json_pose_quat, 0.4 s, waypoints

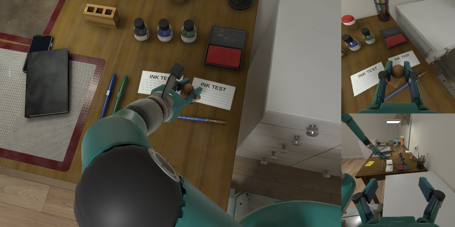R 516 -117 236, 12 97 -19, 99 -12 3, 96. L 426 400 79, 70 -37 -61, -47 -88 0, 29. Camera 141 346 716, 31 13 -94, 22 -97 -6
{"right": {"position": [0.516, -0.117, 0.236], "rotation": [0.415, -0.571, -0.517, -0.483], "gripper": 0.096}, "left": {"position": [0.426, 0.400, 0.079], "rotation": [0.106, 0.872, -0.215, 0.427], "gripper": 0.029}}

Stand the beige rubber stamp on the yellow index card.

{"right": {"rotation": [0.415, -0.572, -0.517, -0.484]}, "left": {"position": [0.295, 0.460, 0.073], "rotation": [0.031, 0.897, -0.062, 0.436], "gripper": 0.019}}
